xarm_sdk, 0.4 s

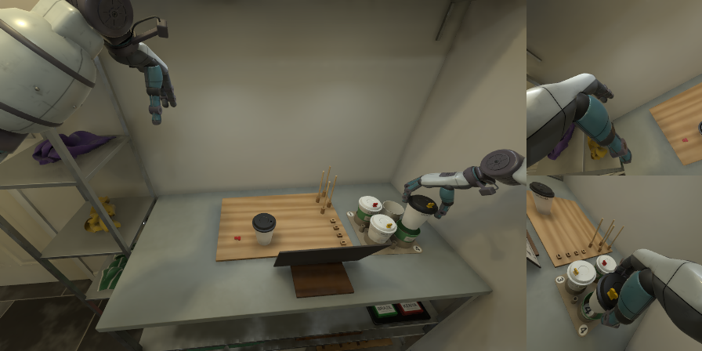R 623 -662 209, 0 -1 -100, 88 48 0, 83, tips 21 6 154, 33 111 154, 9 109 154. L 743 195 561, 0 0 -100, -100 0 0, 119, tips 22 14 152, 30 -130 154, 6 -130 154. Base. Camera 137 -11 749, 81 -10 -58, -12 -99 0
right.set_servo_cartesian([622.9, -662.3, 208.9, -179.8, 0.3, 118.9])
right.set_gripper_position(596)
right.move_thumb(21.0, 6.0, 153.6)
right.move_index(33.3, 110.9, 154.5)
right.move_middle(9.0, 108.7, 154.3)
left.set_servo_cartesian([743.4, 195.2, 560.6, 179.9, 0.2, -90.0])
left.set_gripper_position(850)
left.move_thumb(21.5, 13.6, 151.9)
left.move_index(29.9, -129.6, 153.6)
left.move_middle(5.8, -130.1, 154.5)
base.move(0.0, 0.0, 0.0)

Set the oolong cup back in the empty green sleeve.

right.set_servo_cartesian([623.1, -661.4, 201.9, -179.8, 0.5, 118.9])
right.set_gripper_position(490)
right.move_thumb(20.8, 15.1, 154.2)
right.move_index(32.8, 105.9, 154.8)
right.move_middle(9.1, 104.4, 154.0)
left.set_servo_cartesian([742.9, 196.0, 561.3, 179.9, 0.2, -90.0])
base.move(0.1, 0.0, 0.0)
